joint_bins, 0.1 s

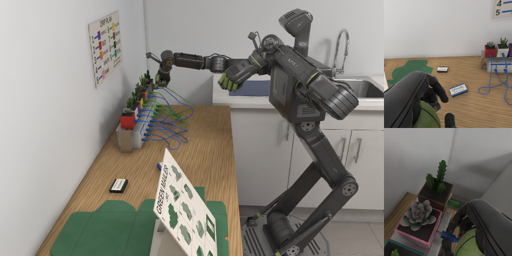R joints 82 37 -65 59 41 -99 123, 653 -405 131, 41 11 -91, -21 -96 -21, 1, tips 18 35 106, 18 57 108, 6 45 63, -10 43 56, -22 42 51. L joints 139 75 -96 124 97 -82 77, 393 247 335, 12 -41 -90, -96 -27 0, 9, tips 17 -30 106, 18 -64 107, 7 -44 74, -10 -40 66, -22 -39 59. Torso joints 433. Base. Camera 706 1512 764, -12 -90 -41, -99 14 -1

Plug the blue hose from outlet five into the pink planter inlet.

127 128 128 128 128 129 128 0 128 128 128 128 128 128 128 128 128 128 128 128 128 128 128 128 128 128 128 128 128 128 24 128 128 128 128 128 128 128 128 128 128 128 128 128 128 128 128 128 128 128
